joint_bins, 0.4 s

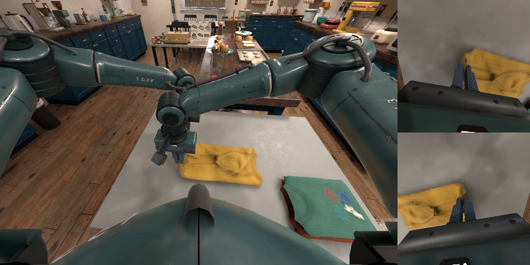R joints 103 3 -106 101 99 -71 100, 356 65 913, 2 2 -100, 9 100 2, 6. L joints 105 15 -115 86 -74 72 58, 489 53 914, 0 3 -100, -11 -99 -3, 6. Torso joints 370. Base. Head 0 46. Camera 110 0 1298, 69 0 -72, 0 -100 0

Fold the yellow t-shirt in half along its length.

137 155 135 154 131 127 128 17 135 109 135 116 135 142 135 16 128 128 128 128 128 128
